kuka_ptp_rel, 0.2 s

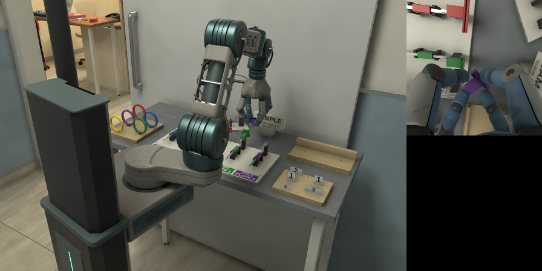R joints 64 -77 20 94 0 66 42, 524 -57 122, 0 0 -100, 88 -47 0, 30, tips 0 -24 158, 25 0 159, 0 25 158, -25 0 160. Torso joints 573. Base. Camera -541 -725 682, 68 58 -45, 65 -76 1

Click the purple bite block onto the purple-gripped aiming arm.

PTP_REL {A1 1.72, A2 1.08, A3 -1.02, A4 2.73, A5 -0.07, A6 -1.64, A7 11.45}
GRIP(30.1)
